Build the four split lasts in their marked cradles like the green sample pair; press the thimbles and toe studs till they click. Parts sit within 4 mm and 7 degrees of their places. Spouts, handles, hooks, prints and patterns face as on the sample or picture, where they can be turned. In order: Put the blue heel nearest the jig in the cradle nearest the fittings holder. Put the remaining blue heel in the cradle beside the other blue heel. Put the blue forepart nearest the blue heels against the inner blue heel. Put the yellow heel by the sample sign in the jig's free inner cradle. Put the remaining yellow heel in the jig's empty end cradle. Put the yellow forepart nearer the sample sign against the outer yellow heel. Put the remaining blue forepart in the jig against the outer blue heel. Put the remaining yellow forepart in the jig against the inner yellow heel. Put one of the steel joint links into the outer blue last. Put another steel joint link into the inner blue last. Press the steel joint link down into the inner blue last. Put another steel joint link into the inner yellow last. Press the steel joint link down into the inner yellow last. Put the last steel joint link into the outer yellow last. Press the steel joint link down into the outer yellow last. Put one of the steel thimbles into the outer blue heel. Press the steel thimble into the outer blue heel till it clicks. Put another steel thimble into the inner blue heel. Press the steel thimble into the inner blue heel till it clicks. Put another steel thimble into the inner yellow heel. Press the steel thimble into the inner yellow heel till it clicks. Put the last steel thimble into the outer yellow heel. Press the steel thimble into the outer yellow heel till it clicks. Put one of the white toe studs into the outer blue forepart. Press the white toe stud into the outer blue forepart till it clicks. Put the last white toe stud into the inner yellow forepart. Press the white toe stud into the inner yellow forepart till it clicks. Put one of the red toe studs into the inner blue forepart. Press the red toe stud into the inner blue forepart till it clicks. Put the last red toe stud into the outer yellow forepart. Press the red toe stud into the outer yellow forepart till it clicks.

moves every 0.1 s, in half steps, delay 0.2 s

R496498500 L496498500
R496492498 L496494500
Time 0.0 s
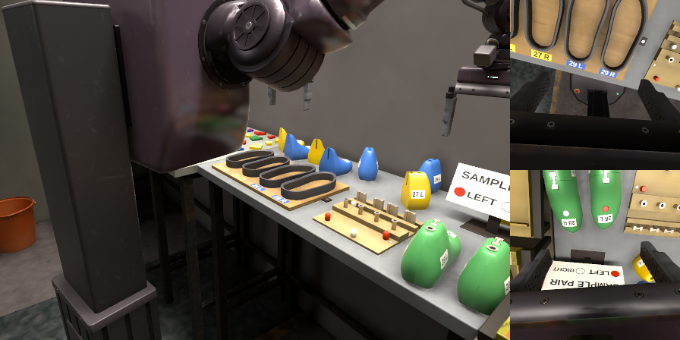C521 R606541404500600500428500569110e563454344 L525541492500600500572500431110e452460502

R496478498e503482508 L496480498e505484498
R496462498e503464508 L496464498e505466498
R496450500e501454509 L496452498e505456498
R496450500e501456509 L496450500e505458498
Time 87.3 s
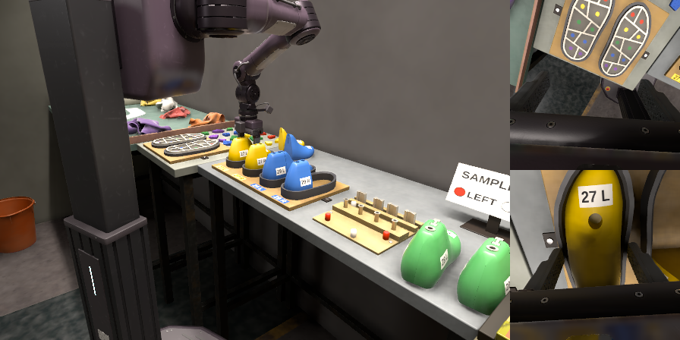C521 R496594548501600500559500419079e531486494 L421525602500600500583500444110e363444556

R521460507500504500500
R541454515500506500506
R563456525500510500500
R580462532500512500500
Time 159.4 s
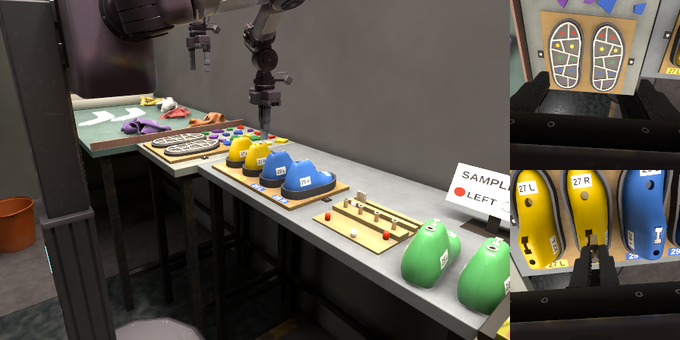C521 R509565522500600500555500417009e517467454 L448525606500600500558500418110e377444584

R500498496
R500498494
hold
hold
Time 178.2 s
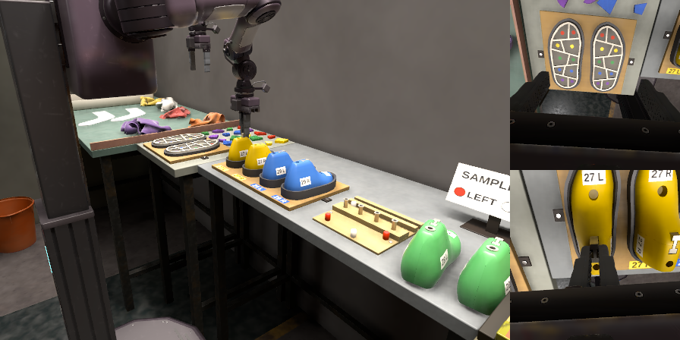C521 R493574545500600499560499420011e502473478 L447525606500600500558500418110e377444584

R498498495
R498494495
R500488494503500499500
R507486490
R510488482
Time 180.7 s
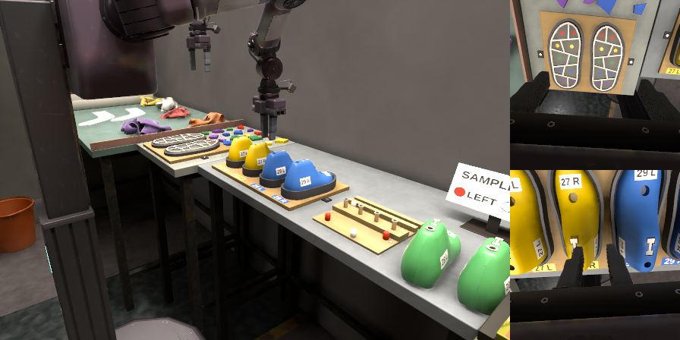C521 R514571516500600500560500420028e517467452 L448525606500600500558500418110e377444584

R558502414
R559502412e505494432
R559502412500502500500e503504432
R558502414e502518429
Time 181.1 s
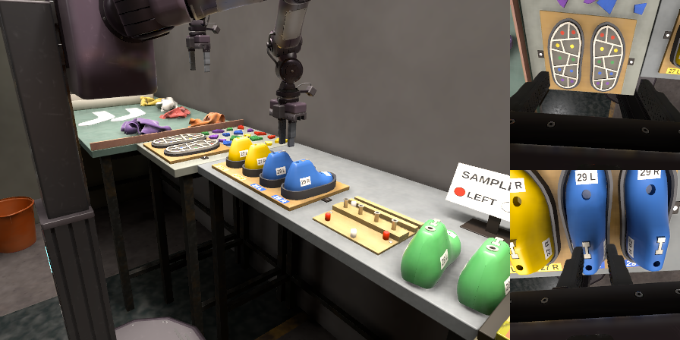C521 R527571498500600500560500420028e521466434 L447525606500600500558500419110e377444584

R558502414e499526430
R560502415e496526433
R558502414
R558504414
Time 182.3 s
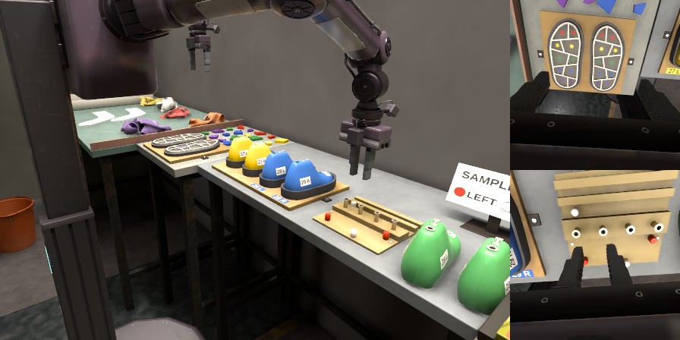C521 R566576442499600500559500419028e517475397 L448525605500600500558500419110e377444584

R547536431
R539534443
R525528463
R510520481
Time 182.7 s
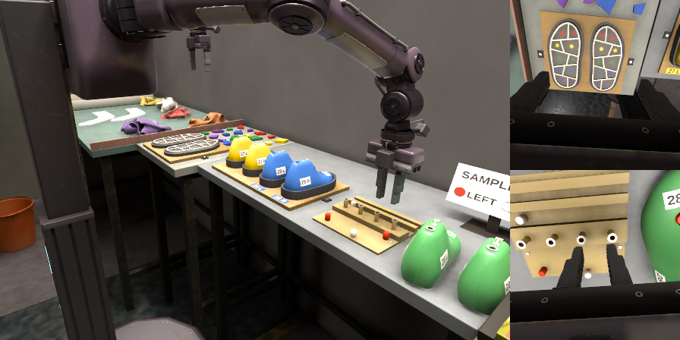C521 R578584426499600500559500419028e517481397 L448525605500600500558500418110e377444584

R503508493
hold
hold
R496498500
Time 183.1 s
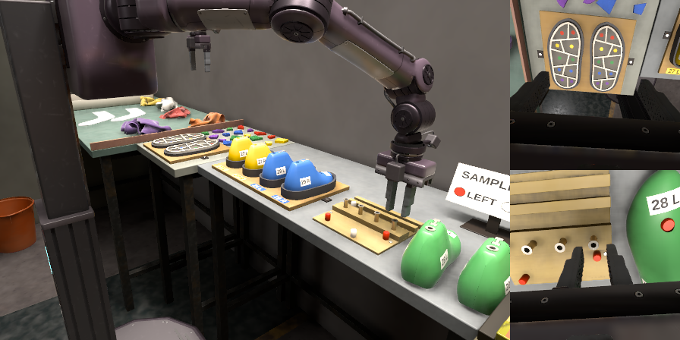C521 R581588422499600500559500419028e518484399 L448525605500600500558500419110e377444584

R497500501
R497506501501502498500
R495512502
R493518501
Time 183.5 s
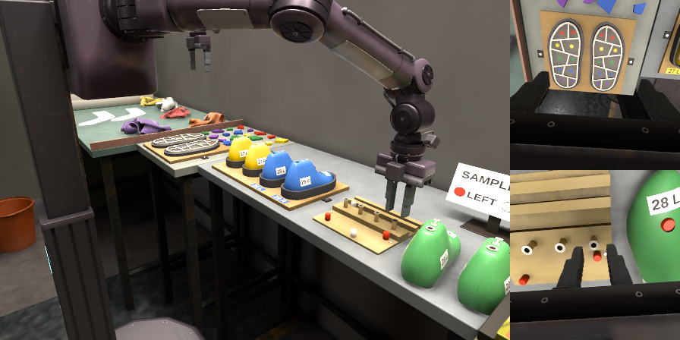C521 R581589422500600500559500419028e518484399 L448525605500600500558500419110e377444584

R493522501
R496520500
R497514501
R497506501
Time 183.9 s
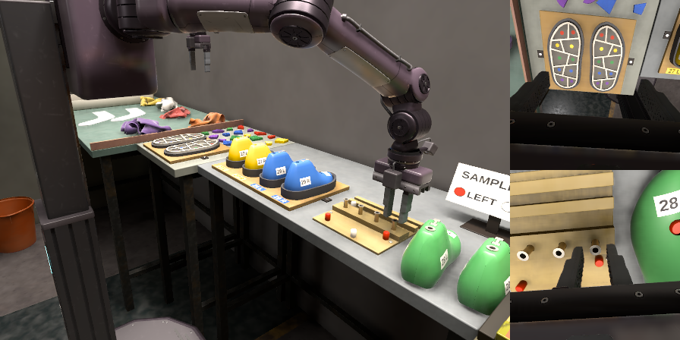C521 R580593423500600500558500419028e518486400 L448525605500600500558500419110e377444584

hold
hold
R496498498500500500472
hold
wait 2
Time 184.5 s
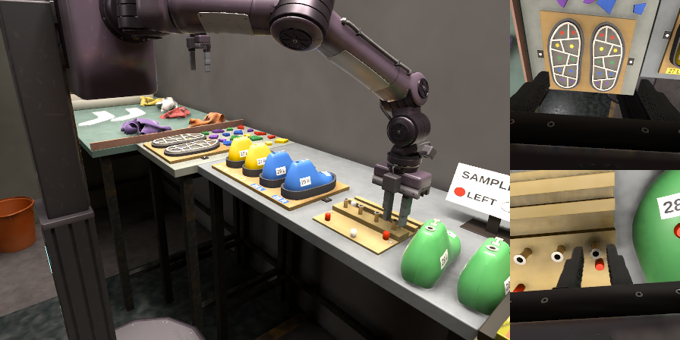C521 R580595423500600500558500419028e518487401 L448525605500600500558500419110e377444584

hold
hold
hold
hold
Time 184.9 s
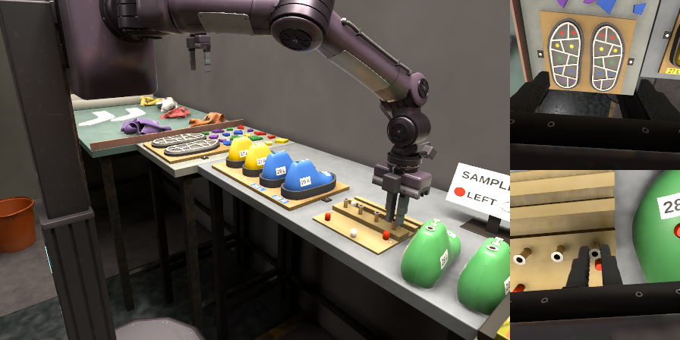C521 R580595423500600500558500419013e518487401 L448525605500600500558500419110e377444584

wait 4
R497496503
hold
hold
hold
R495484502
R491468507
R480446517
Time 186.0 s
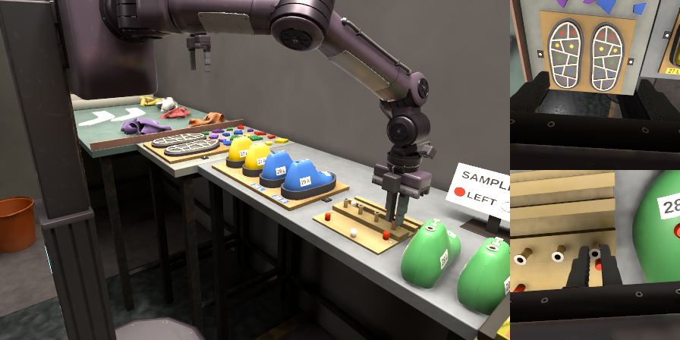C521 R580595423500600500558500419013e518487401 L448525605500600500558500418110e377444584

R467430532
R453422543
R444426555
R437440562
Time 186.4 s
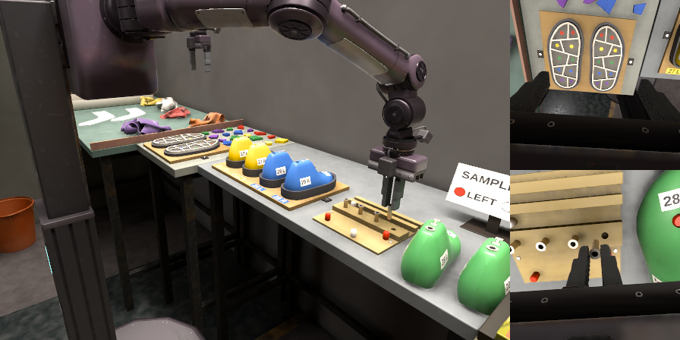C521 R577585427501600500558500419013e516482395 L448525605500600500558500419110e377444584

R434454570e498480499
R428468572
R427476575
R424480576
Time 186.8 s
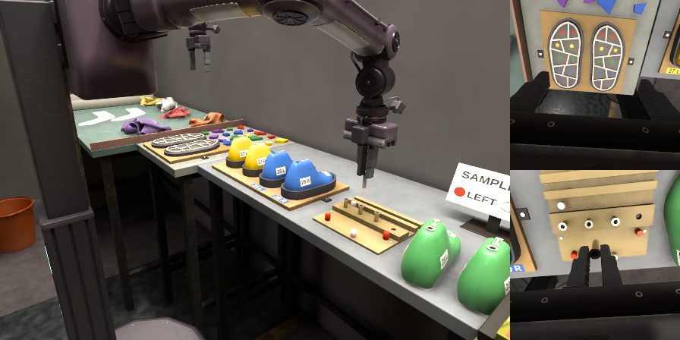C521 R564571440501600500558500419013e514477391 L448525605500600500558500419110e377445584

R424482576
R424484576
R427486575e519484547
R431490571e519472553
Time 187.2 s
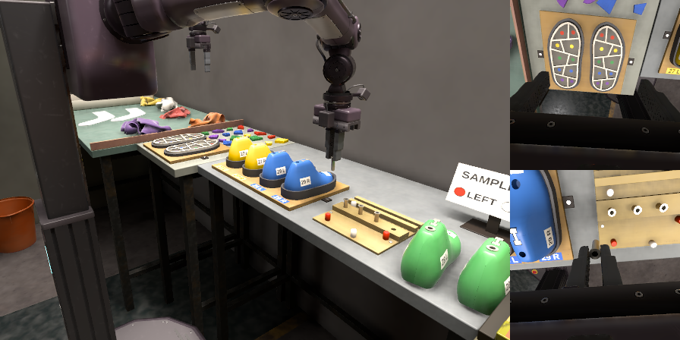C521 R548567457501600500558500419013e515476394 L448525605500600500558500418110e377445583

R439494563e517480553
R453498545e513492542
R471498527
R486498512
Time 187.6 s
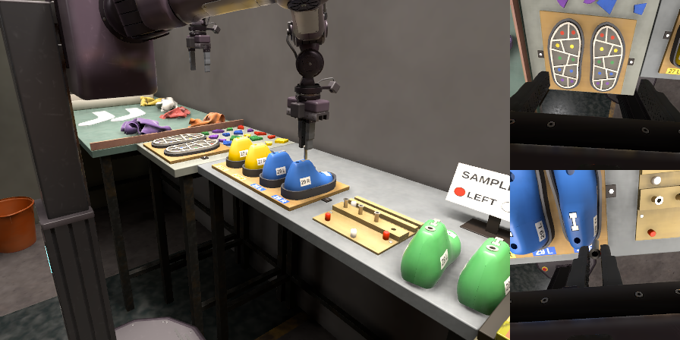C521 R533565473501600500558500419013e519472404 L448525606500600500558500419110e377444584

hold
hold
R499498497
hold
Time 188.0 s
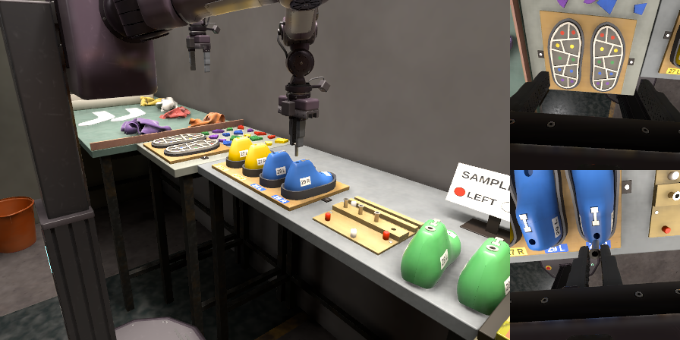C521 R529565477500600500558500419013e520471407 L448525606500600500558500419110e377444584

hold
hold
R501500498
hold
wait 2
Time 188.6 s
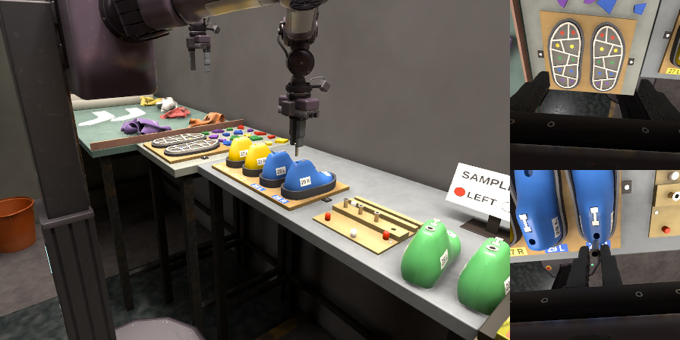C521 R530565476500600500558500419013e520471407 L448525606500600500558500419110e377444584

R499500497
R499504497502500501500
R499508497504500502500
R501508498504498502500
R502508496
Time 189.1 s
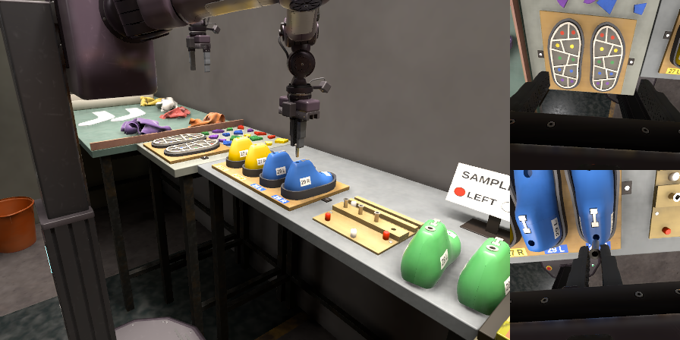C521 R530566476500600501558501419013e520472407 L448525606500600500558500419110e377444584

R501510498502500501500
R499510497
R499510497502500501500
R499510497
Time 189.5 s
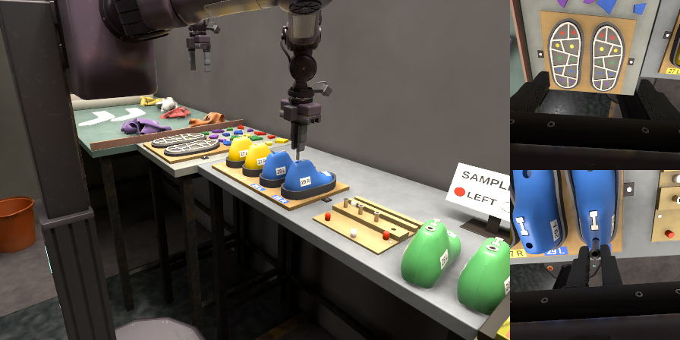C521 R530568476499600503559503419013e520473406 L448525605500600500558500419110e377444584

R498510499
R498510499
R499510497
R499510497
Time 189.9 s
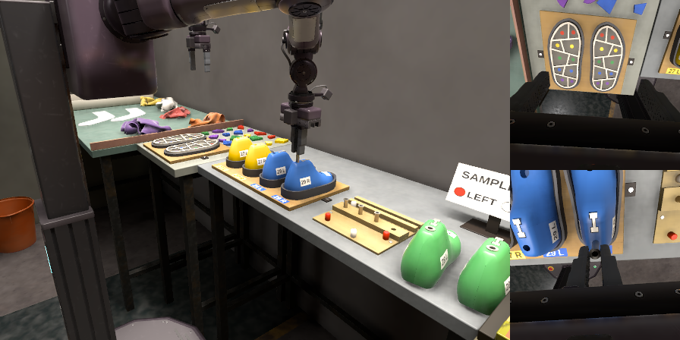C521 R530570476498600503559504419013e520474406 L448525605500600500558500419110e377444584

R498510499
R498510499
R498510499
R499510497
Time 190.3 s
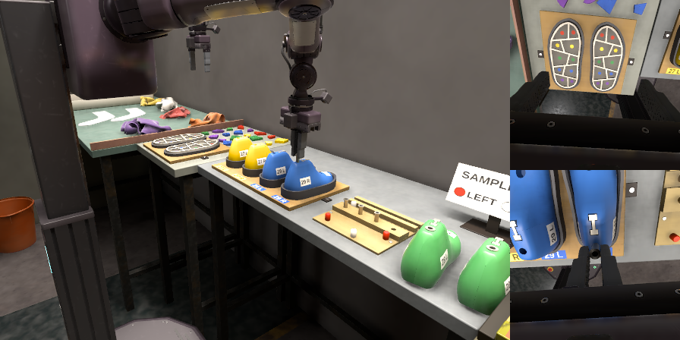C521 R531573476498600503559503419013e520475406 L448525606500600500558500419110e377444584

R499510497
R498508499
R498506499
R499504497
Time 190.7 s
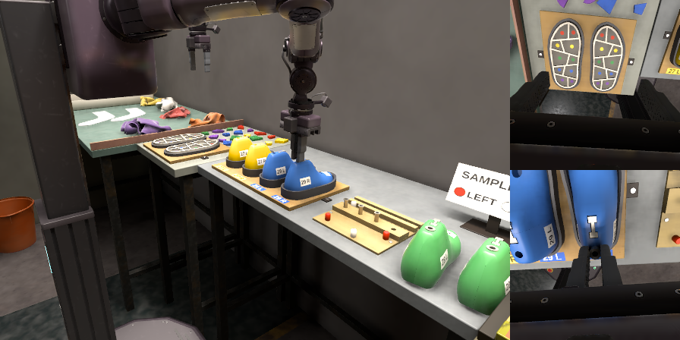C521 R531575476498600503559504419013e520476407 L448525606500600500558500419110e377444584

hold
hold
hold
R498498499500500500511
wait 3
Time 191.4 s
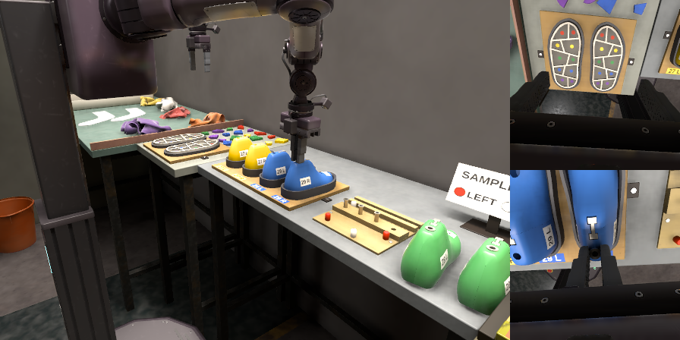C521 R531576476498600503559504419013e520476407 L448525606500600500558500419110e377444584

hold
hold
R499494497
R499484497
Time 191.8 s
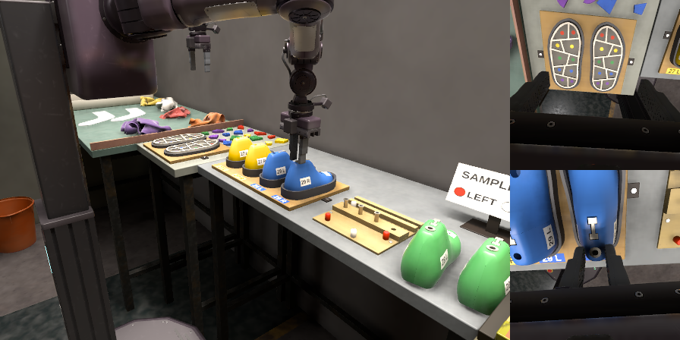C521 R531576476498600503559504419024e520476407 L448525606500600500558500419110e377444584

R501480492498500499500
R510488482494500498500
R512500481494500498500
R508512486
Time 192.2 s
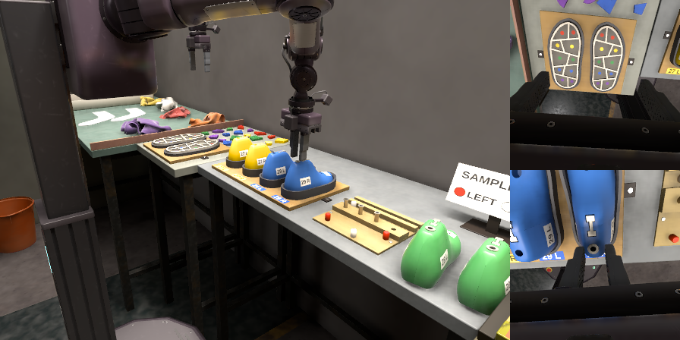C521 R531573475499600502559502419024e520476407 L448525606500600500558500419110e377444584

R503520493
R500522496
R498520499
R497526497
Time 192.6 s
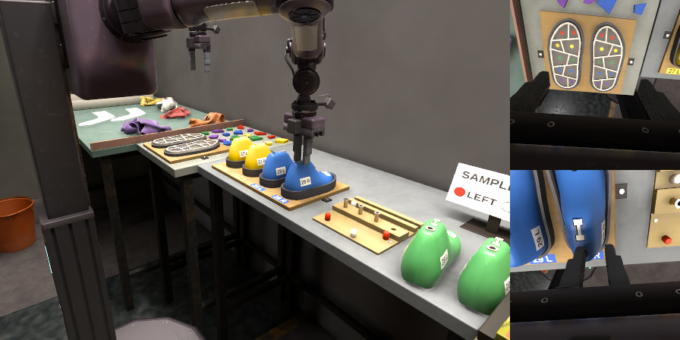C521 R533576473500600500559500419024e520476407 L448525606500600500558500419110e377444584

R499528497498500499500
hold
hold
R499514497
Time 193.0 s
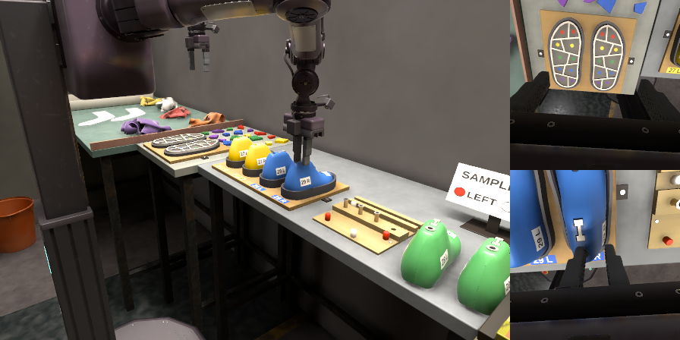C521 R533576473500600501559501419024e520477407 L447525605500600500558500418110e377444584

R500502496
R504490491
R511480483e497486492
R527484466
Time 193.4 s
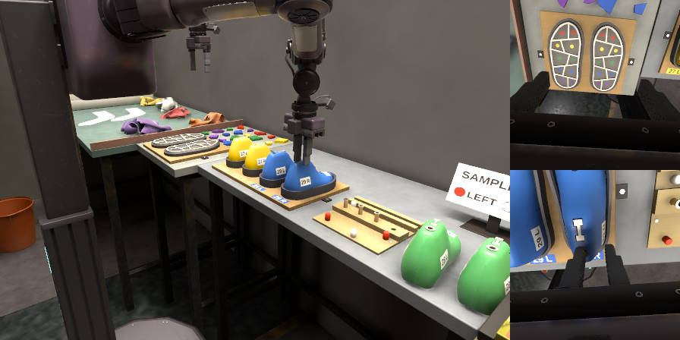C521 R533576473499600500559500419024e520477407 L448526606500600500558500419110e378445584

R544496447501500498504
R559510432
R571516424
R576522424
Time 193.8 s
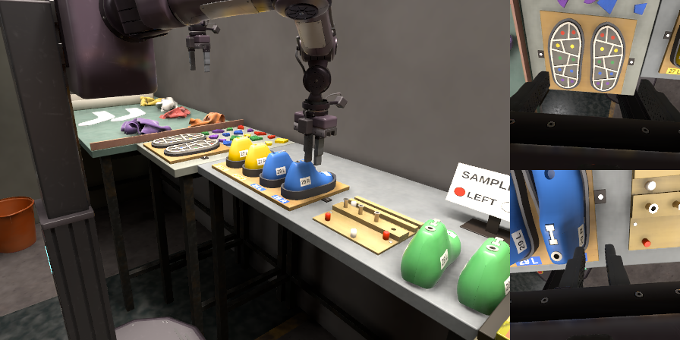C521 R541574465500600500559500419024e519475402 L447525606500600500558500419110e377444584

R575524425
R571526424e499504497
R569524425e502504505
R566524430e505522509
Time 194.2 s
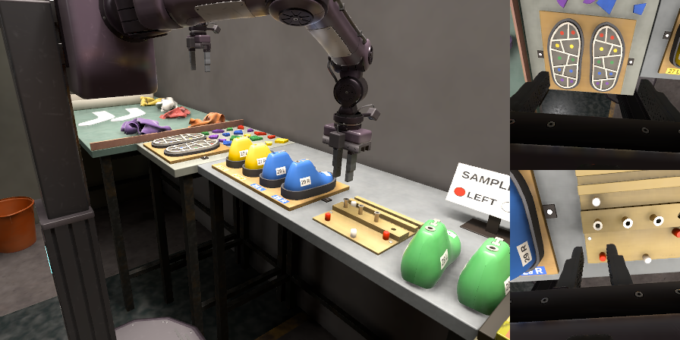C521 R558580448500600500559500419028e516478396 L448525605500600500558500419110e377444584

R559528438
R538528457500502500500
R519522480
R505512493
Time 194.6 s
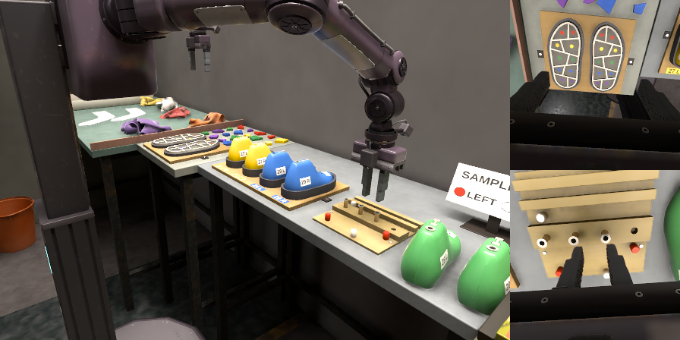C521 R572586434500600500558500419028e517481396 L448525605500600500558500418110e377445584

hold
hold
hold
hold
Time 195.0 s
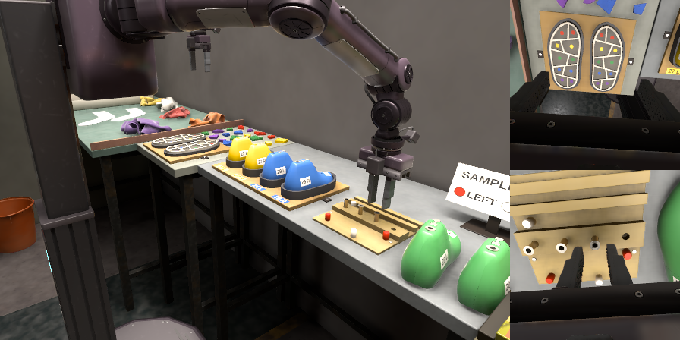C521 R574588432500600500558500419028e517482398 L448525605500600500558500418110e377445584

hold
R498506499
R498514499
R496520498
R496522498
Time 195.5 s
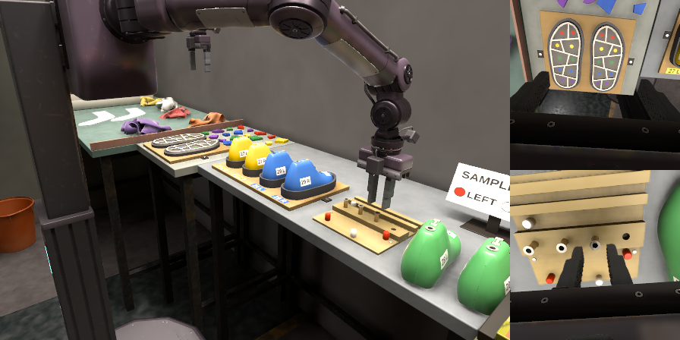C521 R574589432500600500558500419028e517483398 L448525605500600500558500419110e377445584

R496520498
R498514499
hold
R497500501
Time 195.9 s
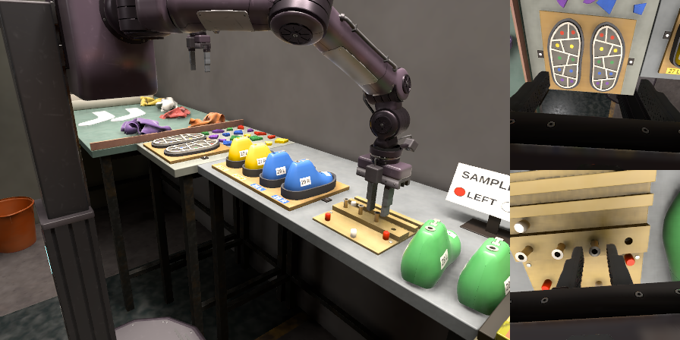C521 R574594432500600500558500419028e518485399 L448525605500600500558500419110e377445584

R497498501498500499472
hold
hold
hold
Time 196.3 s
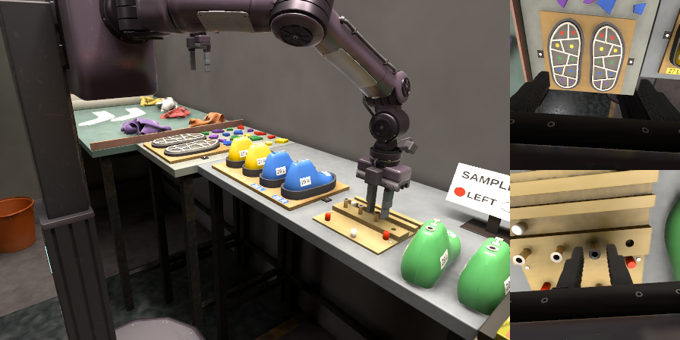C521 R574595432500600500558500419028e518485400 L448525605500600500558500419110e377445584

hold
hold
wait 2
R496486500
R492472503
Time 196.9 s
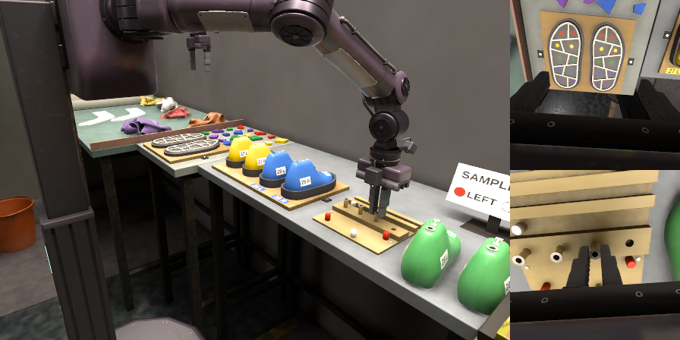C521 R574595432500600499558499419013e518485400 L448525605500600500558500419110e377445584

R484452513
R474434526
R465424535
R458422543500500500500
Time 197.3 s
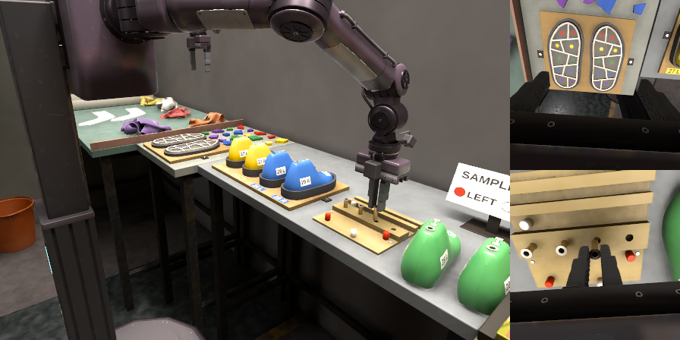C521 R572589433500600499558499419013e517483398 L448525605500600500558500418110e377445584

R450428552
R443440558e500478504
R439456563e505480513
R436470569502498501500e510484524
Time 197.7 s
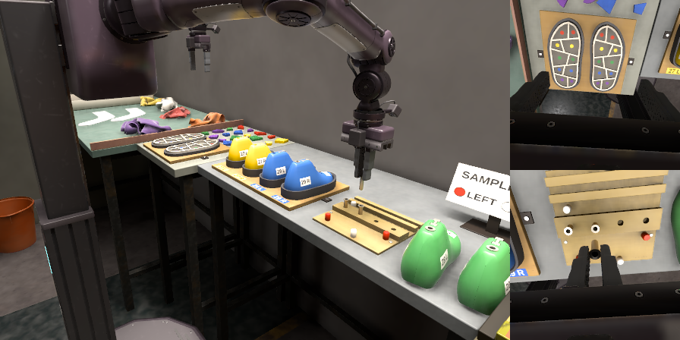C521 R564573443501600500558499419013e515478393 L448525605500600500558500419110e377445584

R432482573e512492527
R429488574
R429492574
R430496573
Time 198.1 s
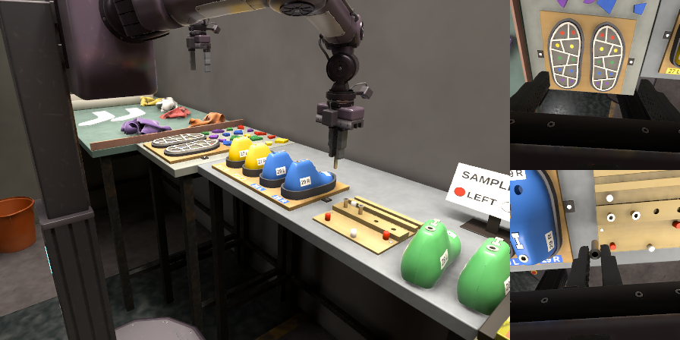C521 R550566458501600500559500419013e516474396 L448525605500600500558500419110e377444584

R430496573e517478562
R430496573500498500500e516474570
R432496573e514486573
R433498571
